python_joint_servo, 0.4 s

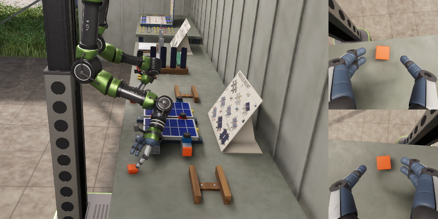R joints 12 -15 89 -48 -87 -115, 235 -364 66, -51 -9 -86, -17 99 0, 77, tips 0 -48 145, 12 46 146, -12 47 147. L joints 11 -19 92 -49 -85 -115, 211 360 66, -50 11 -86, 20 98 1, 78, tips 0 48 146, 12 -46 146, -12 -48 146. Torso joints 837. Base. Camera 264 -1612 845, 5 91 -41, 100 -4 5
right.servo_j([0.209, -0.256, 1.554, -0.838, -1.517, -2.006])
right.gripper.move(0.077)
right.move_thumb(0.000, -0.048, 0.145)
right.move_index(0.012, 0.046, 0.146)
right.move_middle(-0.012, 0.047, 0.147)
left.servo_j([0.199, -0.329, 1.608, -0.850, -1.487, -1.999])
left.gripper.move(0.078)
left.move_thumb(0.000, 0.048, 0.146)
left.move_index(0.012, -0.046, 0.146)
left.move_middle(-0.012, -0.048, 0.146)
torso.move(0.837)
base.move(0.000, 0.000, 0.000)

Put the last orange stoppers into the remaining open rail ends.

right.servo_j([0.208, -0.258, 1.555, -0.838, -1.516, -2.004])
right.gripper.move(0.078)
right.move_index(0.012, 0.047, 0.146)
right.move_middle(-0.012, 0.047, 0.146)
left.servo_j([0.202, -0.331, 1.611, -0.845, -1.484, -2.004])
left.gripper.move(0.079)
left.move_index(0.012, -0.047, 0.146)
left.move_middle(-0.012, -0.048, 0.147)
